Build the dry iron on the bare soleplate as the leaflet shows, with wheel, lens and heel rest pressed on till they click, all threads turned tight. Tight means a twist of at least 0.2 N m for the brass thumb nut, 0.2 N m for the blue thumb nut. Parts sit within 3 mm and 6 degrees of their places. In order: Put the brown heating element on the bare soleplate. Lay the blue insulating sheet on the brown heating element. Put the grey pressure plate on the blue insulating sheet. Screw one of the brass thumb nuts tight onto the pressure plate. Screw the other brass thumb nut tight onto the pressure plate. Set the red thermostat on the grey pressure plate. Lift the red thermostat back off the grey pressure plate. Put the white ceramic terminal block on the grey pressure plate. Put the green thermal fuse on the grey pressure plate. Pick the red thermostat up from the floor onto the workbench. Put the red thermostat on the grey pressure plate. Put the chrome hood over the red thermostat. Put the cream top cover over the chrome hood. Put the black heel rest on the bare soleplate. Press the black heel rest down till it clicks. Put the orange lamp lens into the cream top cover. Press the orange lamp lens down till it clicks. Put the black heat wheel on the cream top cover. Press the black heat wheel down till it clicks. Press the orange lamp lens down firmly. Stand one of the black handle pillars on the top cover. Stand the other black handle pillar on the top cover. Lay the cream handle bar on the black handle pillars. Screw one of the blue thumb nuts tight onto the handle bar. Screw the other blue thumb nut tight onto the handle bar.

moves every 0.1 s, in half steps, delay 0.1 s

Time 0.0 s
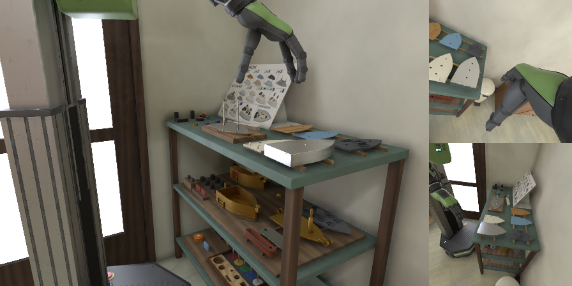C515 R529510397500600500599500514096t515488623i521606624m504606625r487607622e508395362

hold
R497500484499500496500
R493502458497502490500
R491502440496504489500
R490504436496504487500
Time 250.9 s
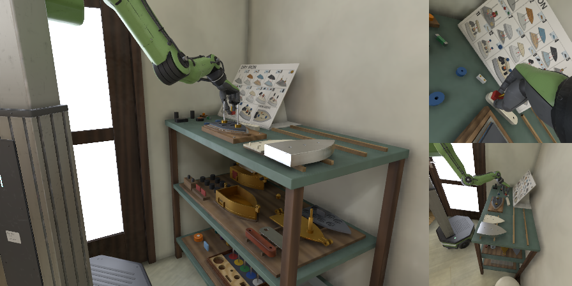C515 R520550553517598487567498574006t515531625i516562626m507544563r490543556e469504471

R501482491500504500500
R504464480497510499500
R506446467497516499500
R505436456499520496500
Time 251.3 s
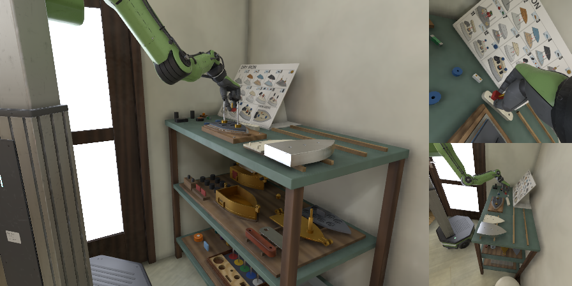C515 R520545550517597485571498571006t515531625i516562626m507544563r490543556e470503470

R504430446499522496500
R502428439498524494500
R494434428499524492500
R487448420499522492500
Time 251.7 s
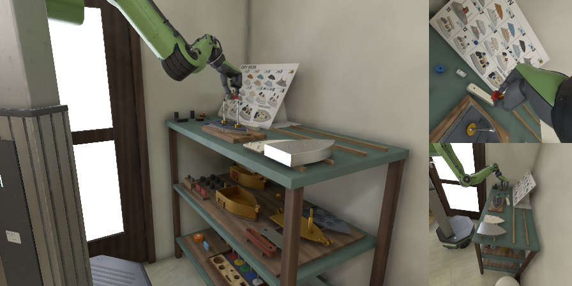C515 R520529536519597482582494556006t515532625i516562626m507544563r490543556e478499459

R482468417499518492500
R482488422499514492500
R484504436500506494500
R489514451501500496500
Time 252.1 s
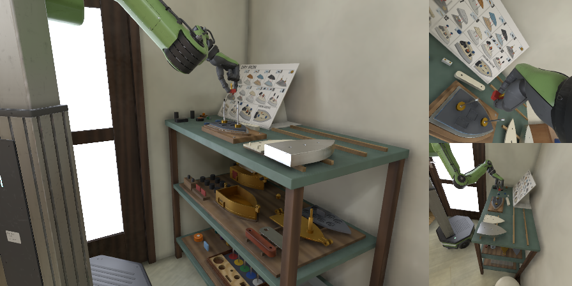C515 R517525519523595481587489548006t515532625i516562626m507544563r490543556e483493443

R494512475
R498504492498500501500
hold
hold
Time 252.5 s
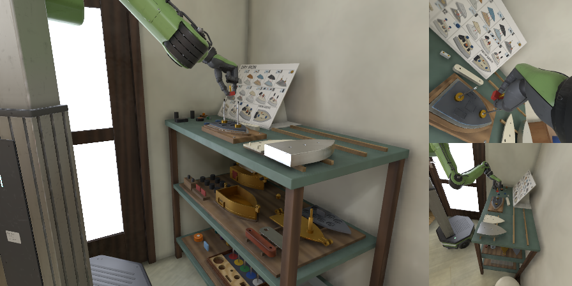C515 R516526516524595481587488548006t515532625i516562626m507544563r490543556e484491439

R502530499501500504500
R502558499503500510500
R502570499503500510500
R503568501503500510500
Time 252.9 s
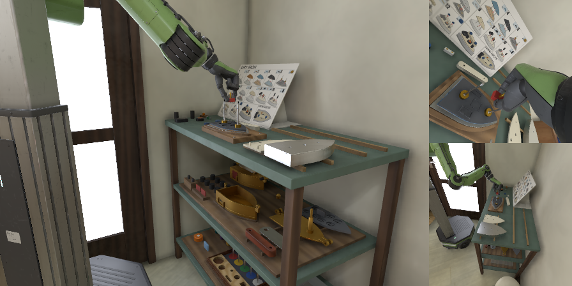C515 R517536516519596482587492548006t515532625i516562626m507544563r490543556e481494438

R502566499503500510500
R502560499502500508500
R500546500502500506500
R500532500501500504500
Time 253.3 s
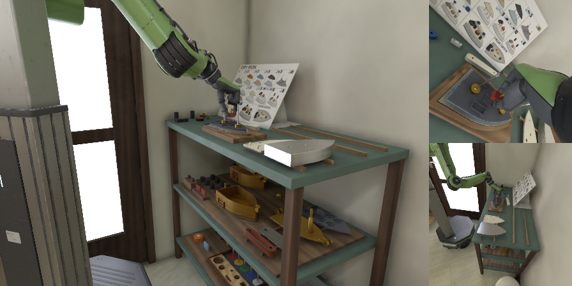C515 R517549516513598483588496548006t515532625i516562626m507544563r490543556e476498438

R500520500501500502500
R500514500501500502500
R500510500
hold
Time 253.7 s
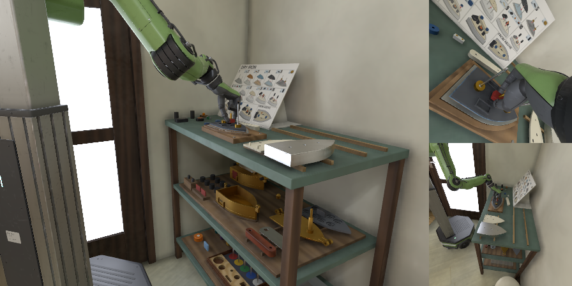C515 R517552516512598483588498548006t515532625i516562626m507544563r490543556e475499439

R500502500
hold
R500500500
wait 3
R498500501500498500500
R498502501
